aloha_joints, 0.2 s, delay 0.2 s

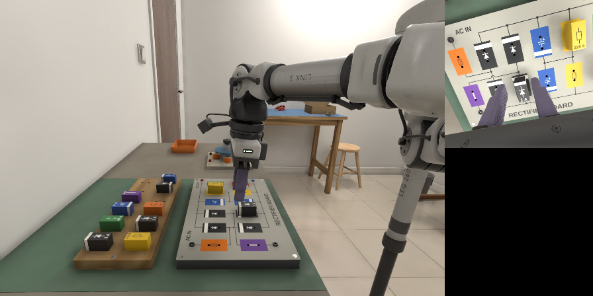R joints -63 109 81 125 73 85 -62, 637 -20 80, 8 0 -100, -1 -100 0, 37. Torso joints 529. Base. Camera 690 415 307, -4 -96 -29, -100 3 1
[-1.092, 1.902, 1.412, 2.174, 1.277, 1.478, -1.089, 0.33, 0.529, 0.000, 0.000, 0.000]

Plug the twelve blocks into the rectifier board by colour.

[-1.001, 1.899, 1.470, 2.012, 1.478, 1.371, -1.036, 0.33, 0.529, 0.000, 0.000, 0.000]
